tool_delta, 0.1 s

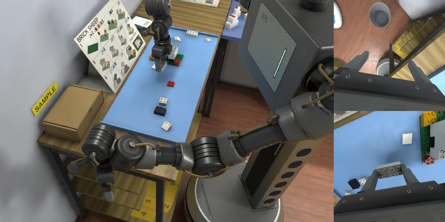R 0 822 1021, 0 100 0, 37 0 93, 62. L -158 815 430, 0 100 0, -18 0 98, 110. Base. Camera 927, 2 75 67, 100 -3 0

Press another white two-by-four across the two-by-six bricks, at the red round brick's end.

R501559485500500497490 L500500500 B500500500
